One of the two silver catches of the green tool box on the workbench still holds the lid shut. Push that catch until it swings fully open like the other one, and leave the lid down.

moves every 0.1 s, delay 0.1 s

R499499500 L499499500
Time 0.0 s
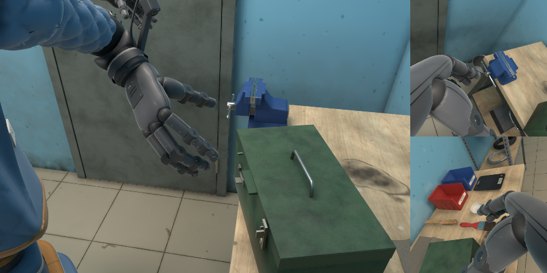C536 R503578357583555507495521402096t517487622i529606624m506607625r482607621e450521311 L457575487555561443459461418096t517513622i529394624m506393625r482393621e365581528

Rt507504501i500503499m500501500
Rt537526501i501512494m500509498r500504499
R498498499t558556488i503527483m500525493r499513495
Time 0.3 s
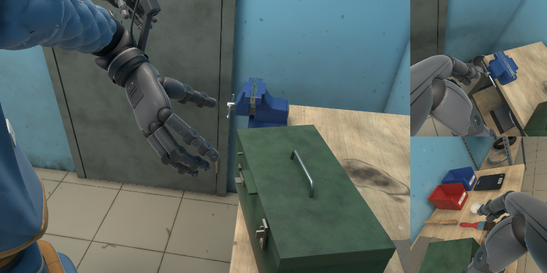C536 R503578358583555507494521402096t522490623i529608623m506608625r482607621e450521311 L457575487555561443459461418096t517513622i529394624m506393625r482393621e365581528

Rt550581467i504531477m500533487r497527485
Rt510587454i503523481m500529484r497530480
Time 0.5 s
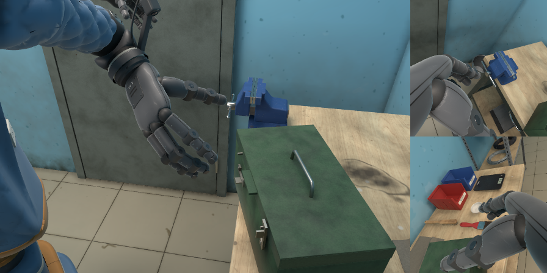C536 R503578357583555507494521402083t567524618i531623615m506625621r481616618e450521311 L457575487555561443459461418096t517513622i529394624m506393625r482393621e365581528

Rt482563463m500520484
Rt481529483i501506494m500509491
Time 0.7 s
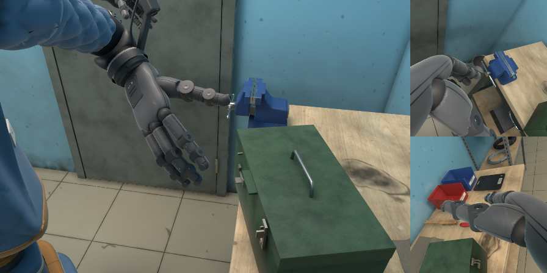C536 R503578357583555507494521402040t579583585i532636604m506644610r479637604e450521311 L457575487555561443459461418096t517513622i529394624m506393625r482393621e365581528

R499499500t492507497i500504496m500502499
Rt495496507i499495504m500475517r501488510
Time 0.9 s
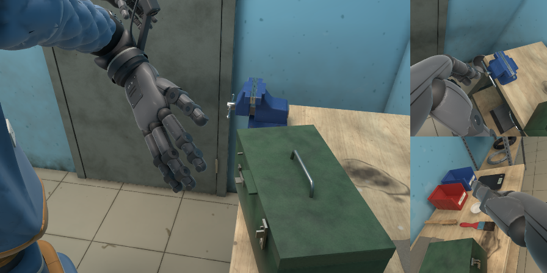C536 R503578357583555507494521402029t564599576i533639602m506650604r478642600e450521311 L457575487555561443459461418096t517513622i529394624m506393625r482393621e365581528

Rt490489514i498487511m500419516r505444521
Rt481484516i497474518m500396475r509405495
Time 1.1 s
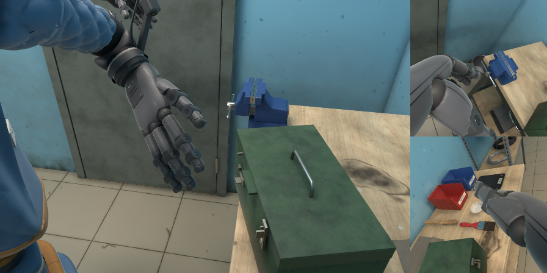C536 R503578358583555507494521402021t562597580i532636604m506633617r479633607e450521311 L457575487555561443459461418096t517513622i529394624m506393625r482393621e365581528

Rt476486510i498480513m500425445r507415452
Rt482489505i499487507m500471451r503455444
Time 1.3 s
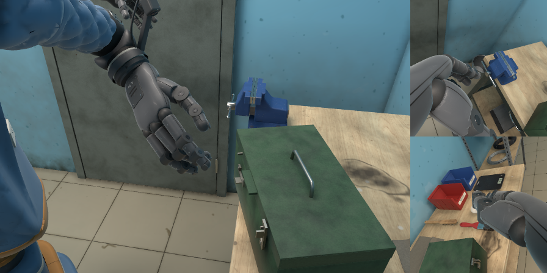C536 R503578358583555508494521402000t550586591i531620616m506551604r486561611e450521311 L457575487555561443459461418096t517513622i529394624m506393625r482393621e365581528

Ri499493503
Rt497496503m500500493
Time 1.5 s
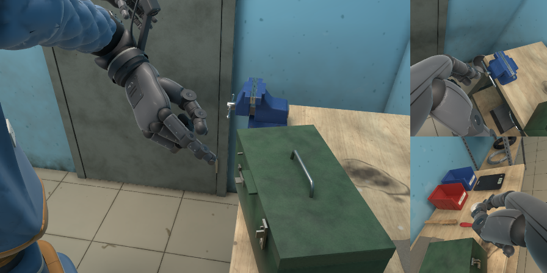C536 R503578358583555507494521402000t537580593i530613620m506540571r487537568e450521311 L457575487555561443459461418096t517513622i529394624m506393625r482393621e365581528

Rt499498501i500498501m500501495r500501494
R501503500498499501500t499499501
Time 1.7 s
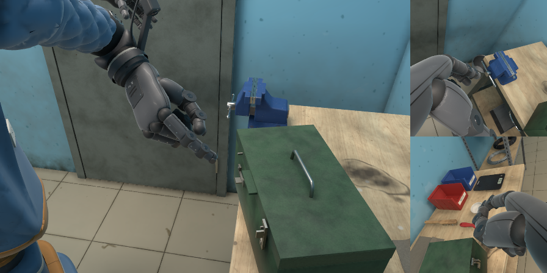C536 R503578358583555507494521402000t536578595i530610621m506540568r487537564e450521311 L457575487555561443459461418096t517513622i529394624m506393625r482393621e365581528

R504510501496497502500t500500499m500500498
R507519503493495503500r500500499
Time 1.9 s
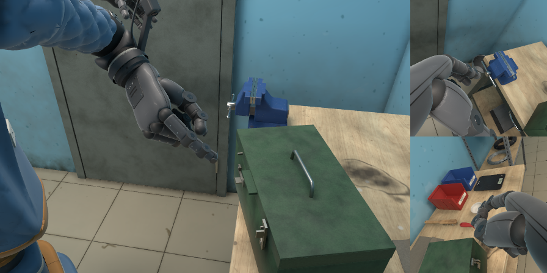C536 R503579358582556507495519402000t535578595i530610621m506540565r487538560e451521312 L457575487555561443459461418096t517513622i529394624m506393625r482393621e365581528

R508527504490493504500
R508534505488491506500
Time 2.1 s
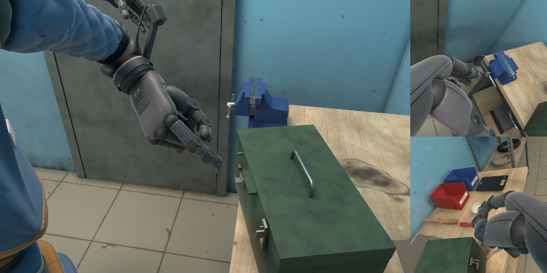C536 R505584359580559507499513401000t536578594i530610621m506540565r487538560e455522316 L457575487555561443459461418096t517513622i529394624m506393625r482393621e365581528

R507538505487490506500e525510522
R504540505487490506500e530520519 L498498499
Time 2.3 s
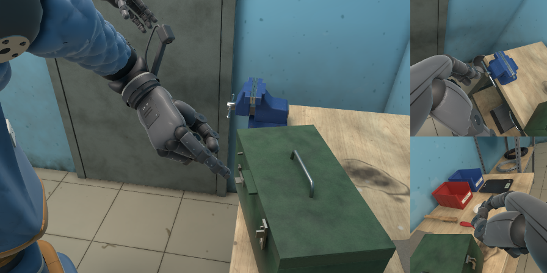C536 R507593360577563507506503400000t536578594i530610621m506540565r487538560e460524321 L457575487555561443459461418096t517513622i529394624m506393625r482393621e365581528

R502540504487491507500e529521521
R499540504487491507500e529524520
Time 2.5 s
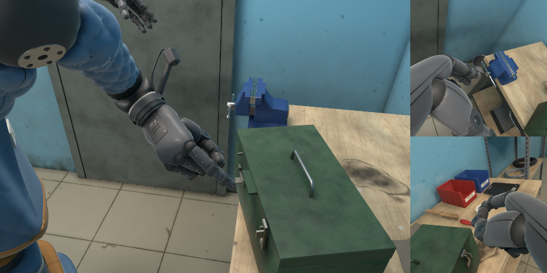C536 R508603361573568506514493401000t536578594i530610621m506540565r487538560e467529326 L457575487555561443459461418096t517513622i529394624m506393625r482393621e365581528

R497540505487490506500e528526522
R496539505488490506500e523523526
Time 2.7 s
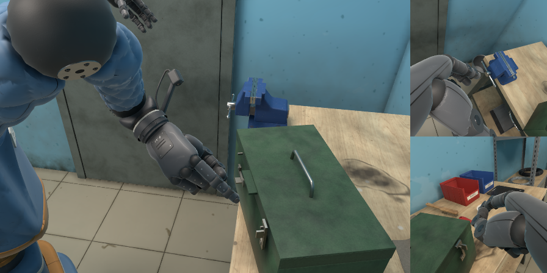C536 R508612362569572503521484404000t536578594i530610621m506540565r487538560e473535331 L457575487555561443459461418096t517513622i529394624m506393625r482393621e365581528

R496535505489491506500e520525522
R495528504490493505500e517525516
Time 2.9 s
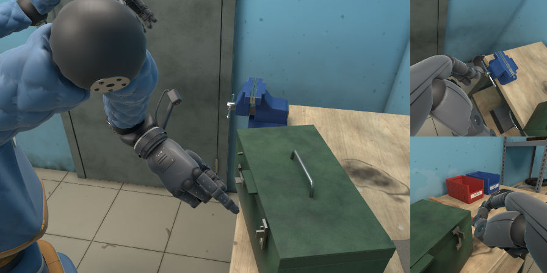C536 R507621363566575501529476407000t536578594i530610621m506540565r487538560e478540336 L457575487555561443459461418096t517513622i529394624m506393625r482393621e365581527

R496521503492495504500e512518515
R497512502496496502500
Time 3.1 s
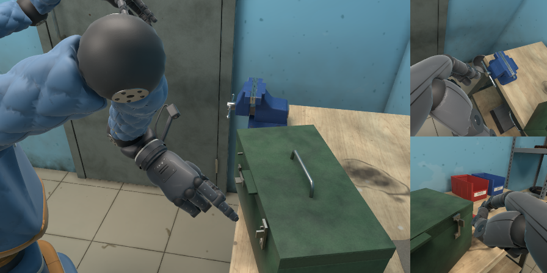C536 R507626364564577499533472410000t536578594i530610621m506540565r487538560e479543338 L457575487555561443459461418096t517513622i529394624m506393625r482393621e365581528

R498504500
R499500499500500500500
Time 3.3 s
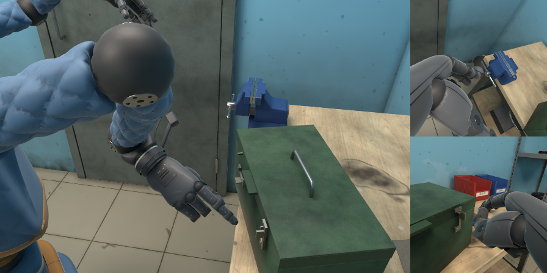C536 R506629364562578499537469413000t536578594i530610621m506540565r487538560e481545340 L457575487555561443459461418096t517513622i529394624m506393625r482393621e365581528

hold
hold
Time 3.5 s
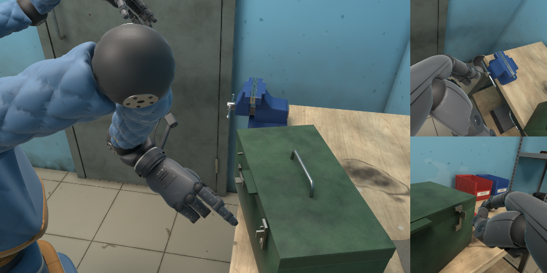C536 R506630364562578498537469412000t536578594i530610621m506540565r487538560e481545340 L457575487555561443459461418096t517513622i529394624m506393625r482393621e365581528

hold
R498498500
R498497499
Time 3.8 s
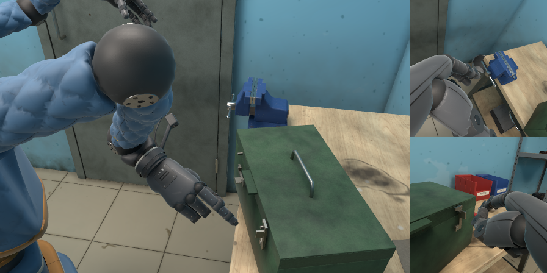C536 R506630364562578498537469412000t536578594i530610621m506540565r487538560e481545340 L457575487555561443459461418096t517513622i529394624m506393625r482393621e365581528

R498497499
hold
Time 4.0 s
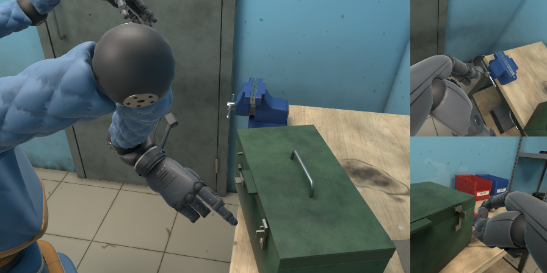C536 R506629364562578498537469412000t536578594i530610621m506540565r487538560e481545340 L457575487555561443459461418096t517513622i529394624m506393625r482393621e365581528

hold
R500499500
R504503503
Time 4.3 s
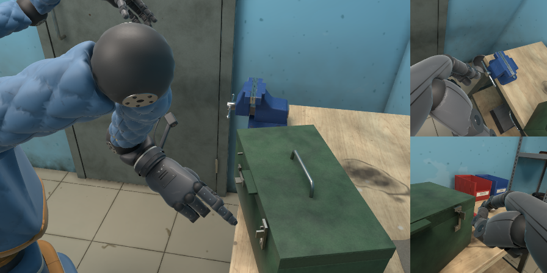C536 R506629364562578498537469412000t536578594i530610621m506540565r487538560e481545340 L457575487555561443459461418096t517513622i529394624m506393625r482393621e365581528

R508509506
R513515510
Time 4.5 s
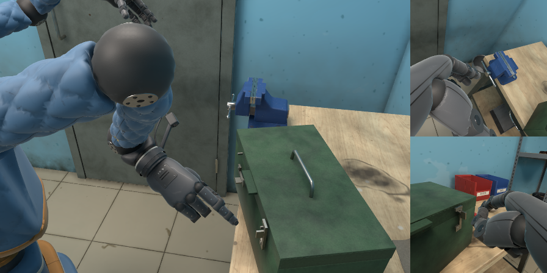C536 R507631365562578498537469412000t536578594i530610621m506540565r487538560e482546342 L457575487555561443459461418096t517513622i529394624m506393625r482393621e365581528

R517518513
R518514509e506515506
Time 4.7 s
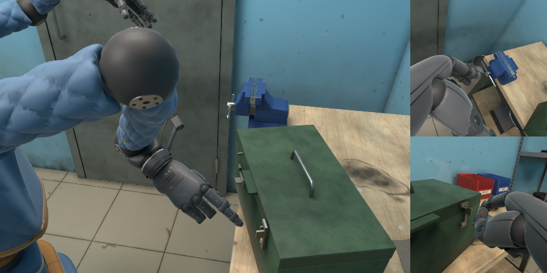C536 R511635368562578498537469412000t536578594i530610621m506540565r487538560e483549346 L457575487555561443459461418096t517513622i529394624m506393625r482393621e365581528

R516508502e505516492
R509503493e503511485
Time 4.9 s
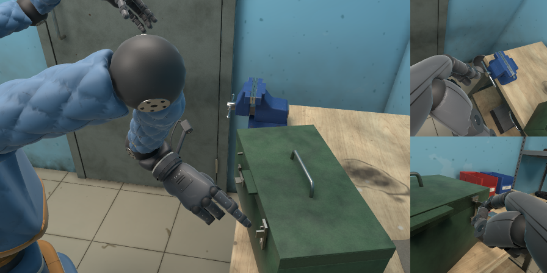C536 R515638369562578498537469412000t536578594i530610621m506540565r487538560e484553344 L457575487555561443459461418096t517513622i529394624m506393625r482393621e365581528

R503499488e500504486
R501499486e498498490
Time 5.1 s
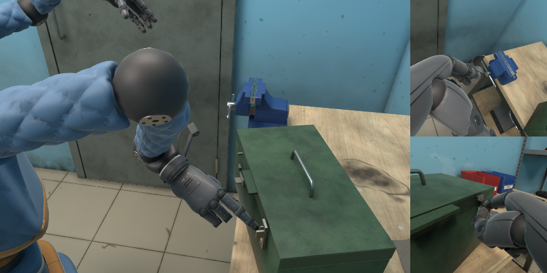C536 R517638368562578498537469412000t536578594i530610621m506540565r487538560e484554341 L457574487555561443459461418096t517513622i529394624m506393625r482393621e365581528

R501500487e498498491
R501502486e499501490
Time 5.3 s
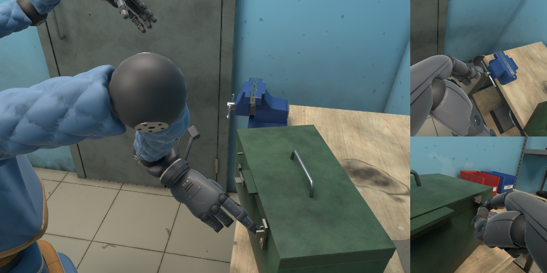C536 R518638365562578499537469413000t536578594i529606622m506540565r487538560e484553339 L457575487555561443459461418096t517513622i529394624m506393625r482393621e365581528

R501504484i500503499e500504489
R501507485
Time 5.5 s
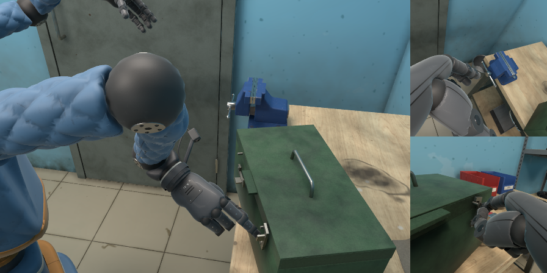C536 R518639363563578499537469413000t536578594i529605623m506540565r487538560e484554336 L457575488555561443459461418096t517513622i529394624m506393625r482393621e365581528

R500509488i501508497
R500512491i501509496
